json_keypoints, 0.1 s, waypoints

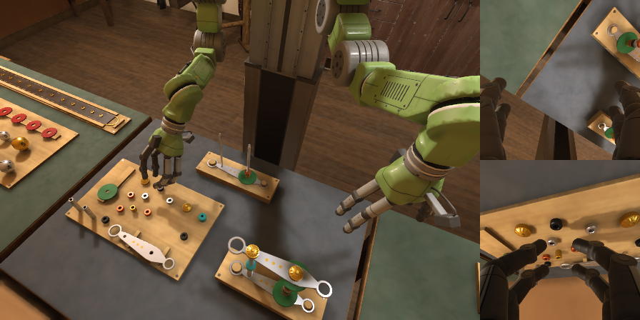R 484 -139 933, 56 -13 -82, 23 97 0, 31, tips 18 -23 147, 18 23 147, -18 23 147, -18 -23 147. L 422 394 1081, 0 0 -100, 59 -81 0, 126, tips 18 74 147, 18 -74 147, -18 -74 147, -18 74 147. Base. Camera 768 258 1540, -57 -28 -77, -45 89 1
{"right": {"points": [417.2, -122.8, 1031.5, 478.2, -163.4, 933.2, 489.7, -114.1, 933.0], "thumb": [18.3, -23.4, 147.2], "index": [18.4, 23.3, 147.1], "middle": [-18.4, 22.8, 146.7], "ring": [-18.4, -22.8, 146.7]}, "left": {"points": [421.7, 394.6, 1201.0, 464.7, 335.5, 1081.1, 378.5, 453.4, 1081.0], "thumb": [18.4, 74.0, 146.6], "index": [18.4, -74.1, 146.5], "middle": [-18.4, -74.1, 146.5], "ring": [-18.4, 74.1, 146.5]}, "base": [0.0, 0.0, 0.000]}

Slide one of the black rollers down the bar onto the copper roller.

{"right": {"points": [422.5, -128.8, 1015.4, 483.4, -169.9, 917.2, 495.3, -120.1, 917.0], "thumb": [18.3, -23.6, 147.1], "index": [18.4, 23.7, 147.1], "middle": [-18.4, 22.1, 146.9], "ring": [-18.4, -22.1, 146.9]}, "left": {"points": [421.4, 394.5, 1201.0, 464.4, 335.4, 1081.1, 378.2, 453.4, 1081.0]}, "base": [-0.8, -0.1, 0.000]}
